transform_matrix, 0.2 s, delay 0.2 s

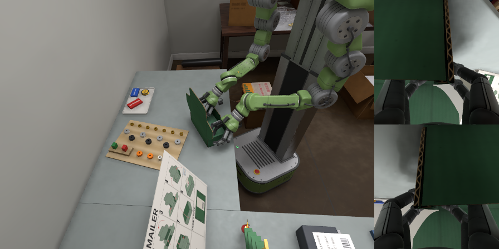R 485 -107 48, 74 -2 -68, 4 100 1, 35, tips 18 -28 145, 18 22 144, -18 16 144, -18 -26 145. L 492 100 49, 74 0 -67, 0 100 0, 40, tips 19 28 146, 18 -28 146, -18 -29 147, -18 29 147. Base. Camera 813 653 852, -22 -65 -73, -91 40 -8
right matrix: -0.675 0.038 0.737 0.485 0.030 0.999 -0.024 -0.107 -0.737 0.006 -0.676 0.048; gripper: 0.035; thumb: 0.018 -0.028 0.145; index: 0.018 0.022 0.144; middle: -0.018 0.016 0.144; ring: -0.018 -0.026 0.145
left matrix: -0.668 0.004 0.744 0.492 0.003 1.000 -0.003 0.100 -0.744 0.000 -0.668 0.049; gripper: 0.040; thumb: 0.019 0.028 0.146; index: 0.018 -0.028 0.146; middle: -0.018 -0.029 0.147; ring: -0.018 0.029 0.147
base: 0.000 0.000 0.000

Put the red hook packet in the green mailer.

right matrix: -0.907 0.091 0.412 0.465 0.082 0.996 -0.039 -0.131 -0.413 -0.002 -0.911 0.120; gripper: 0.060; thumb: 0.018 -0.038 0.147; index: 0.018 0.038 0.147; middle: -0.018 0.038 0.146; ring: -0.018 -0.039 0.146
left matrix: -0.909 0.021 0.416 0.465 0.022 1.000 -0.004 0.117 -0.416 0.006 -0.909 0.123; middle: -0.018 -0.028 0.147; ring: -0.018 0.028 0.147
